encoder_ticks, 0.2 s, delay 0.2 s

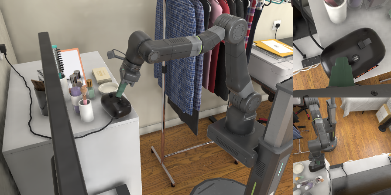R joints -85 32 54 -9 71 -159, 211 625 104, 18 38 -91, 91 -42 1, 0. Torso joints 530. Camera -579 1009 643, 71 -46 -54, -56 -83 -2
1080,2408,2658,1945,2859,238,0,530

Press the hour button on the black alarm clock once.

1080,2409,2672,1945,2844,241,0,530
